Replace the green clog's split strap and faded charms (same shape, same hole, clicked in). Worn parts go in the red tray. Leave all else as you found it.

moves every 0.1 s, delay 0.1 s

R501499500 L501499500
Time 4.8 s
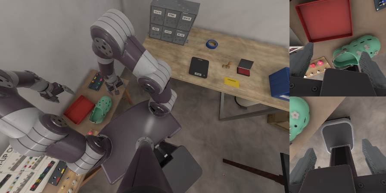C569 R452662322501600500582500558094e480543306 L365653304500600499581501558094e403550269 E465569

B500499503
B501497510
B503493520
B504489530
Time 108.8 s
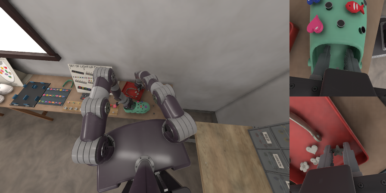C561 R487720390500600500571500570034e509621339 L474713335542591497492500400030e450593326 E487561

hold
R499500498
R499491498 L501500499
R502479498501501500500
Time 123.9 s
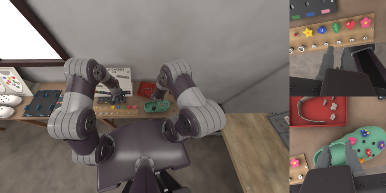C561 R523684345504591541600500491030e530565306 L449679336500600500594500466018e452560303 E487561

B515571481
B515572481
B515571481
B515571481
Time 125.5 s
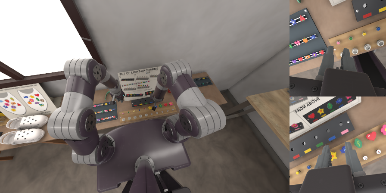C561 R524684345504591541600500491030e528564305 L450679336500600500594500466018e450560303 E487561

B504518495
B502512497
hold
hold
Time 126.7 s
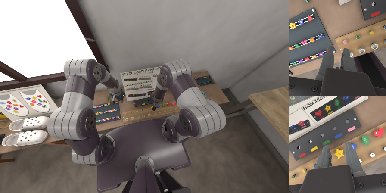C561 R524684345504591541600500491030e527564305 L450679335500600500594500466018e449560303 E487561

L483507513500495500500e489514505
L473512520500492500500e483518513
L466515527500491500500e479520519
L462517530501490500500
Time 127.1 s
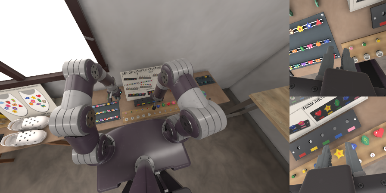C561 R524682345504591541600500491030e527562304 L443680341500600500596500473018e445563306 E487561

L461518530501489500500
L461517530501489501500
L461517530501489501500
L461519530501489501500
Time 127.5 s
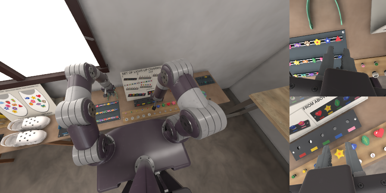C561 R524682345504591541600500491030e527563304 L424689356501600499600499491018e434575314 E487561

L464522528501490501500
L473527521501492501500
L484531512501495501500
L493529505
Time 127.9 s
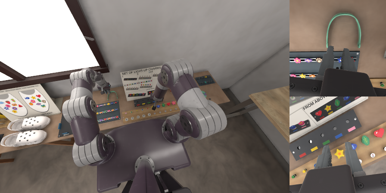C561 R524682345504591541600500491030e527563304 L411698366501600499600499504018e426592319 E487561

L499524501
L501513499
L501504499501500500500
hold
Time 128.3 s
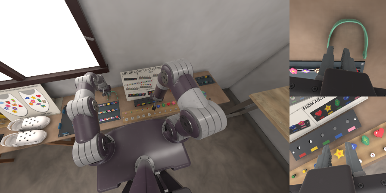C561 R524682345504591541600500491030e527563304 L409708367500600500600500505018e425602321 E487561

hold
L493506500500501500500
L486513501500503500500
L487517500
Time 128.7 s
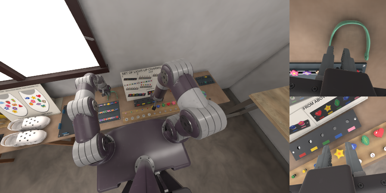C561 R524682345504591541600500491030e527563304 L407710368500600500600500504018e424603321 E487561

L491517500501502501500
L496515500
L499512499
L501507499
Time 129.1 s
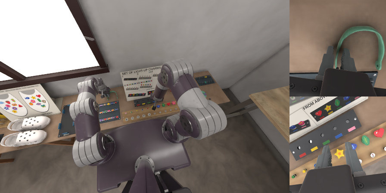C561 R524682345504591541600500491030e528563304 L404717368500600500600500501018e422612320 E487561

hold
hold
L500499499500500500497
L500499499500500500496
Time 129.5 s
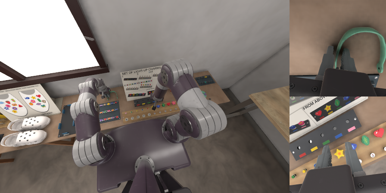C561 R524682345504591541600500491030e527563304 L404719368500600500600500502018e422614320 E487561

hold
L501499499500500500497
hold
L501499499500500500497
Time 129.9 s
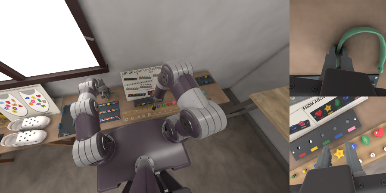C561 R524682345504591541600500491030e527563304 L404719368500600500600500502011e422614320 E487561

hold
L500499499500500500497
hold
hold
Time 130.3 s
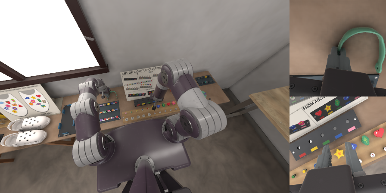C561 R524682345504591541600500491030e527563304 L404719368500600500600500502004e422614320 E487561

hold
L500496499500499500500
L501494498500497500509
L501494497500493500500
L502496495500489500500
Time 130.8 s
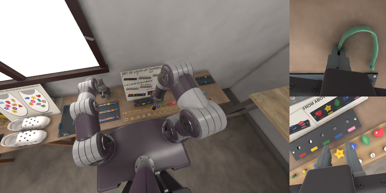C561 R524682345504591541600500491030e527563304 L404717367500600500600500505003e422613320 E487561

L502497494500485500500
L503498494500483500500
L504499493500482500500
L504498493500482500500
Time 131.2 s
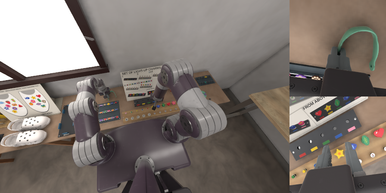C561 R524682345504591541600500491030e527563304 L405717365500600500596500528004e422610320 E487561

L504498493500482500500
L505499494500482500500
L505499495500482500500
L505499494500482499500
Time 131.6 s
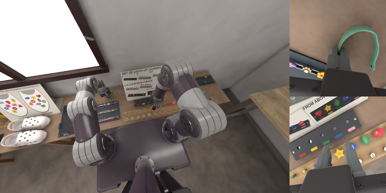C561 R524682345504591541600500491030e527563304 L407717363499600500585500553004e422607320 E487561

L506499495500482500500
L506499495499482500500
L506499495500482500500
L506499496500482500500
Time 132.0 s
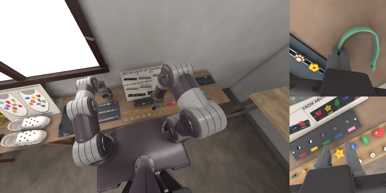C561 R524682345504591541600500491030e527563304 L409717361500600500567500574004e423606320 E487561

L507499497500482500500
L507499497500482500500
L507499497500482500500
L507499498500483500500
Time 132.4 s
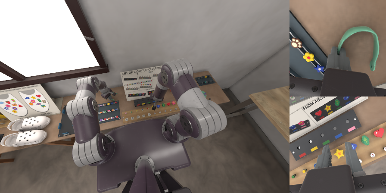C561 R524682345504591541600500491030e527563304 L412717360499600500544500590004e425604320 E487561

L506499498500486500500
L504501498500490500500
L502503499500494499500
L501505499500497500500
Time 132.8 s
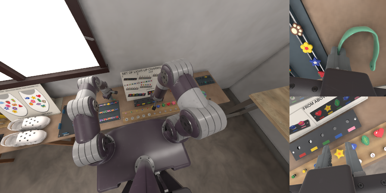C561 R524682345504591541600500491030e527563304 L414717359500600500526501597004e426604320 E487561

hold
hold
hold
L500500499500500500514
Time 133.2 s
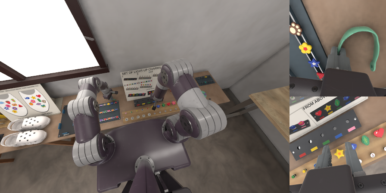C561 R524682345504591541600500491030e527563304 L414718359500600500524500597004e426605320 E487561

hold
L500499499
hold
L501494499
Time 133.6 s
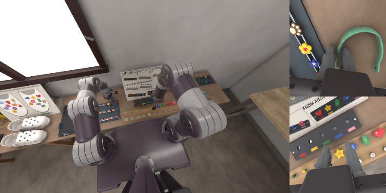C561 R524682345504591541600500491030e527563304 L414719359500600500524501597018e426605320 E487561

L501485499
L500480500500502500500
L498483500500506500500
L497489501500511500500
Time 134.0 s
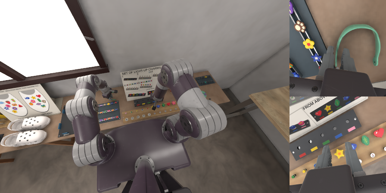C561 R524682345504591541600500491030e527563304 L414713360499600500527500596018e426601320 E487561

L496494502500515500500
L495496502500517500500
L495497502500518500500
L495498502500518500500
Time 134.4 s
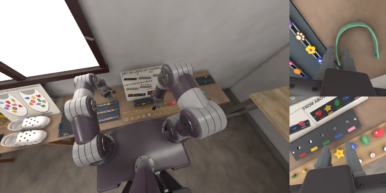C561 R524682345504591541600500491030e527563304 L412710361500600500548500588018e426599320 E487561

L495498502500518500500
L495498502500518500500
L495498502500518500500
L495498502501518500500
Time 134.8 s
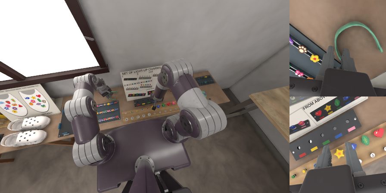C561 R524682345504591541600500491030e527563304 L410710362500600500570500571018e424600320 E487561

L495498502501518500500
L495497502500518500500
L496497502500518500500
L495497502500518500500
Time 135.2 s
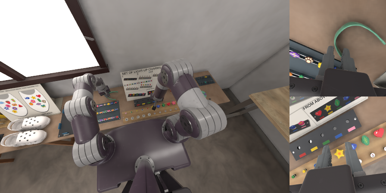C561 R524682345504591541600500491030e527563304 L407709363500600500587500549018e423600320 E487561

L495498502500518500500
L495498502500517500500
L495498502500517501500
L495498502501518501500
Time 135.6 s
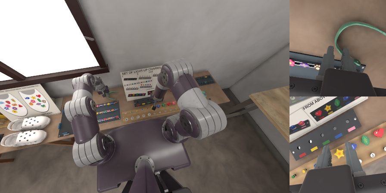C561 R524682345504591541600500491030e527563304 L405709364500600500597500524018e422601320 E487561

L496498502501518500500
L496497502500515500500
L497498501500511500500
L498499500500507500500
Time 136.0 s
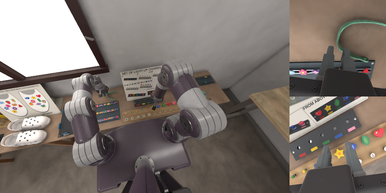C561 R524682345504591541600500491030e527563304 L403708365500600500600500500018e421602320 E487561

hold
hold
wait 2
L501504505
L501510511
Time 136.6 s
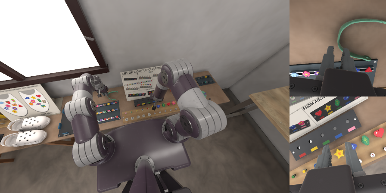C561 R524682345504591541600500491030e527563304 L403708366500600500600500495018e421602319 E487561

L501514512500501500500
L500515509
L500513504
L501511500
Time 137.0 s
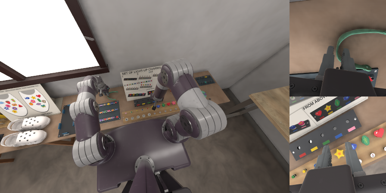C561 R524682345504591541600500491030e527563304 L403714370500600499600500495018e421612321 E487561

L501506500
hold
hold
L500499499501500500489
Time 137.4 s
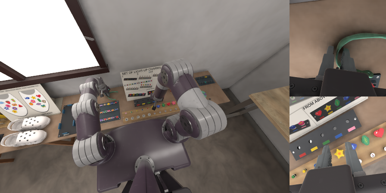C561 R524682345504591541600500491030e527563304 L403717371500600500600500495018e421616321 E487561

hold
hold
hold
hold
hold
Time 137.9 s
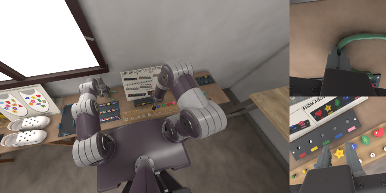C561 R524682345504591541600500491030e527563304 L403717371500600500600500495004e421616321 E487561

L500491499
L500482499
L500472499
L501465496499500501500
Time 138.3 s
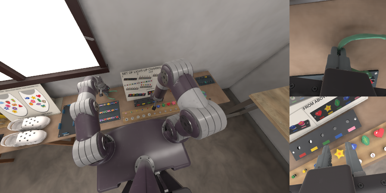C561 R524682345504591541600500491030e527563304 L403714371500600501600500495004e421612321 E487561

L503461485500499504500
L506463472500498507500
L508469460499498509500
L511477454499498510500
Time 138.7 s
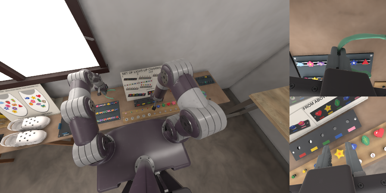C561 R524682345504591541600500491030e527563304 L404697363492600501600508497004e423592318 E487561

L518481456499498510500
L527483462499498510500
L537485471499498509500
L544487478499498508500
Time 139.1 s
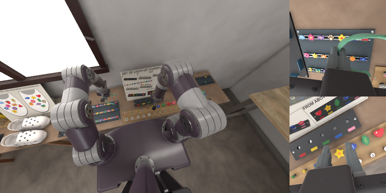C561 R524682345504591541600500491030e527563304 L413689346478597501597522499004e433575311 E487561

L547488482499499507500
L548488483499499507500
L547489483499498506500
L545490484499498506500
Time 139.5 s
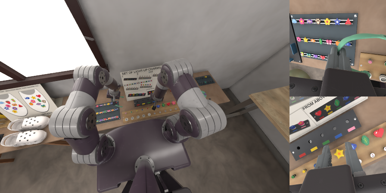C561 R524682345504591541600500491030e527563304 L431685339468595501595532501004e449570306 E487561

L536492487499499505500
L525494491499500503500
L513497495
hold
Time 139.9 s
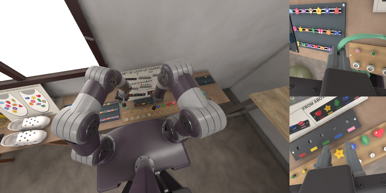C561 R523682345504591541600500491030e527563304 L447681335461592500592539502004e461568302 E487561

L500500498
hold
hold
hold
B500499500
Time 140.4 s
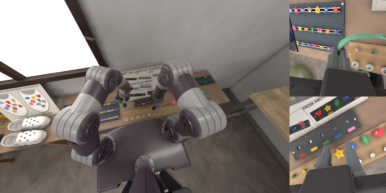C561 R524682345504591541600500491030e527563304 L447681334461592499592539502004e462568302 E487561

B499494501
B498488503
B497482505
B495475507
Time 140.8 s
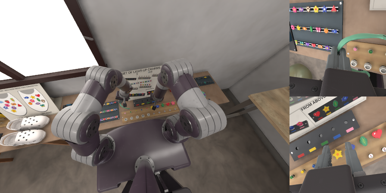C561 R524682345504591541600500491030e527563304 L448681334461592499592539502004e462568302 E487561

B494469508
B494464509
B493459510
B492453512
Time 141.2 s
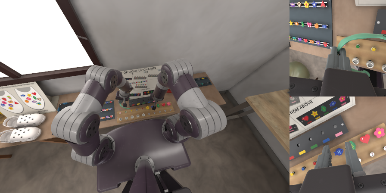C561 R524682345504591541600500491030e525563304 L447681334461592499592539502004e460568302 E487561

B491448513
B490444514
B490441515
B490437516
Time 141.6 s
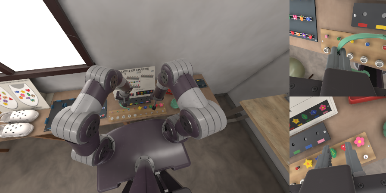C561 R524682345504591541600500491030e524563304 L447681334461592499592539502004e459568302 E487561

B489434517
B488432518
B488430518
B488429518
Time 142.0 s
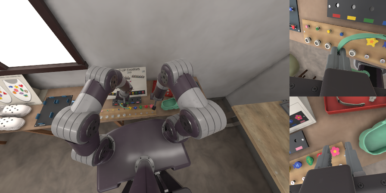C561 R524682345504591541600500491030e524563304 L447681334461592499592539502004e459568302 E487561

B488428518
B488428518
B488429518
B489430518
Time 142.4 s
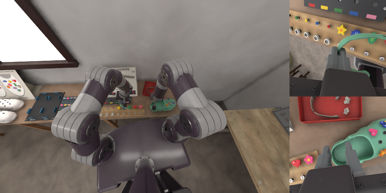C561 R523682345504591541600500491030e523563304 L447681334461592499592539502004e458568302 E487561

B489431518
B489433517
B489436516
B490440515
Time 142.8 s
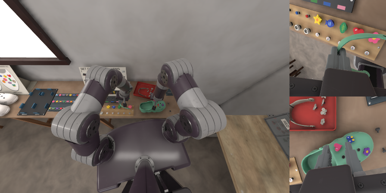C561 R523682345504591541600500491030e527563304 L447681334461592499592539502004e462568302 E487561

B490444514
B491448513
B492452512
B493457511
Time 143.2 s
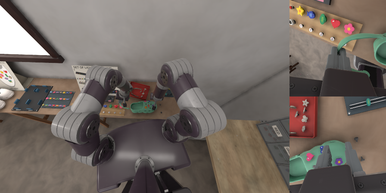C561 R523682345503591541600500491030e526563304 L447681334461592499592539502004e461568302 E487561

B493462510
B494468508
B495474507
B497481505
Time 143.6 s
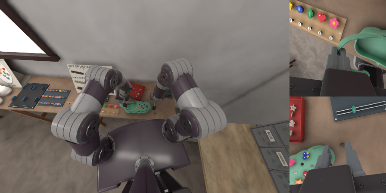C561 R523682345503591541600500491030e526563304 L447681334461592499592539502004e461568302 E487561

B498487503
B499493502
hold
hold
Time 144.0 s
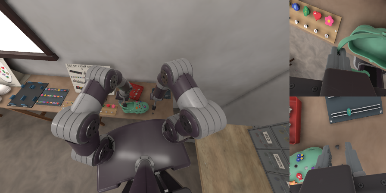C561 R523682345503591541600500491030e526563304 L447681334461592499592539502004e461568302 E487561

hold
hold
hold
R499510497 L493507498500500501500
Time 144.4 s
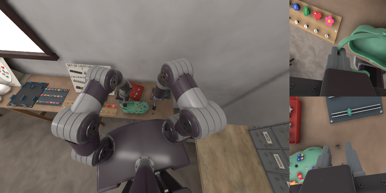C561 R524682345504591541600500491030e527563304 L447681334461592499592539502004e462568302 E487561

R497522496 L486516497500499502500
R495535494 L483523497500499502500
R494544493 L485527498501500502500
R495547493e486544523 L493525497e498514505
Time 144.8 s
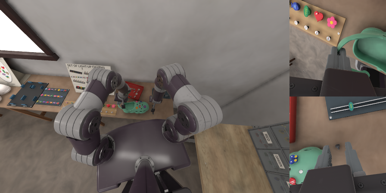C561 R522694344504591541600500491030e525571308 L442689334459591498591541503004e460573305 E487561

R496544495 L502519498
R498535500 L504511499
R500524503
R500512502 L500499498500500500500
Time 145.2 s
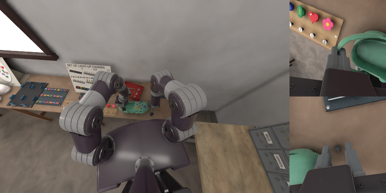C561 R521710343504591541600500491030e520588315 L442696333458591499591542503004e461580307 E487561

hold
hold
hold
R499502501500497500500
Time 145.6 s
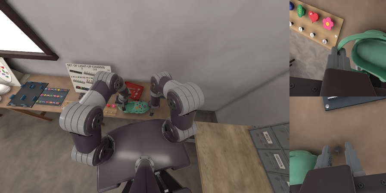C561 R521713344504591541600500491030e520591317 L442696333458591499591542503004e461580307 E487561

R499505503500494500500
R499508503500492500500
R498509503500492500500
R499508503500495500500
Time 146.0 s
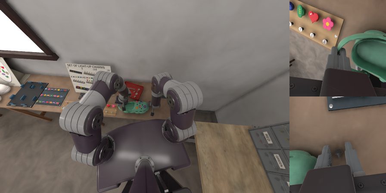C561 R520716345500591541600500500030e521594318 L442696333458591499591542503004e461580307 E487561

R499507503
R499505501
R500501500
hold
